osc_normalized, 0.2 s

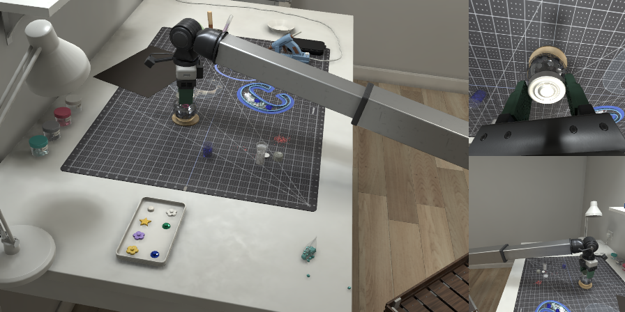R 971 702 88, 0 0 -100, 88 -47 0, 52. Camera -242 1447 896, 64 -50 -58, -57 -82 6

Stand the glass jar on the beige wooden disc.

[0.000, 0.000, 0.000, 0.000, 0.000, 0.000, 0.10]
